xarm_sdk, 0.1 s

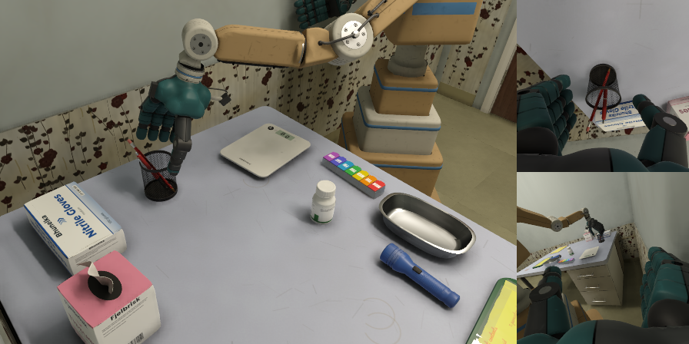R 283 -272 194, 50 86 -7, 81 -49 -33, 156, tips 0 -96 181, 43 93 184, 14 93 184, -14 93 184, -43 93 184. L 694 579 127, 32 17 -93, -46 89 1, 115, tips 0 72 181, 43 -69 183, 14 -69 183, -14 -69 183, -43 -69 183. Camera 448 1404 714, 3 -79 -62, -100 -6 3
right.set_servo_cartesian([283.2, -271.8, 193.7, -101.4, -70.4, -19.2])
right.set_gripper_position(850)
right.move_thumb(0.0, -95.8, 180.6)
right.move_index(42.7, 92.9, 183.7)
right.move_middle(14.2, 92.9, 183.7)
right.move_ring(-14.2, 92.9, 183.7)
right.move_little(-42.7, 92.9, 183.7)
left.set_servo_cartesian([694.3, 579.5, 126.8, 179.6, 21.2, -152.8])
left.set_gripper_position(627)
left.move_thumb(0.0, 71.9, 180.6)
left.move_index(42.7, -69.2, 183.4)
left.move_middle(14.2, -69.2, 183.4)
left.move_ring(-14.2, -69.2, 183.4)
left.move_little(-42.7, -69.2, 183.4)

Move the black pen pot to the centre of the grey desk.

right.set_servo_cartesian([283.6, -271.9, 193.6, -101.6, -70.4, -19.0])
right.move_index(42.7, 92.8, 183.7)
right.move_middle(14.2, 92.8, 183.7)
right.move_ring(-14.2, 92.8, 183.7)
right.move_little(-42.7, 92.8, 183.7)
left.set_servo_cartesian([697.4, 580.5, 120.0, 179.6, 21.2, -152.8])
left.set_gripper_position(602)
left.move_thumb(0.0, 67.9, 180.6)
left.move_index(42.7, -67.2, 183.4)
left.move_middle(14.2, -67.2, 183.4)
left.move_ring(-14.2, -67.2, 183.4)
left.move_little(-42.7, -67.2, 183.4)
